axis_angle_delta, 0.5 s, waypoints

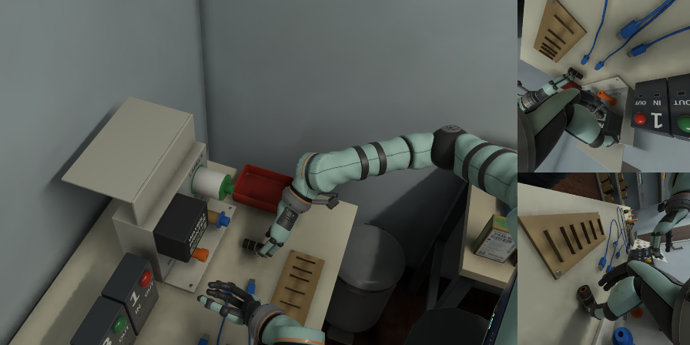R 523 -104 41, 45 11 -89, -22 97 0, 34, tips 12 16 104, 18 62 105, 4 63 105. L 512 111 164, 98 21 0, -16 73 67, 34, tips 13 -16 104, 18 -63 106, 4 -63 105. Base. Camera 245 416 968, 33 -56 -76, -84 -54 3

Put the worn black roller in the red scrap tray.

right position: 0.6 0.1 -2.6; rotation: -0.63 0.66 -0.41 0.1; gripper: 3.4; thumb: 0.0 0.0 0.0; index: 0.0 0.0 0.0; middle: 0.0 0.0 0.0
left position: 0.0 0.0 0.0; rotation: -0.20 0.97 -0.12 0.1; gripper: 3.4; thumb: 0.0 0.0 0.0; index: 0.0 0.0 0.0; middle: 0.0 0.0 0.0
base: 0.0 0.0 0.0
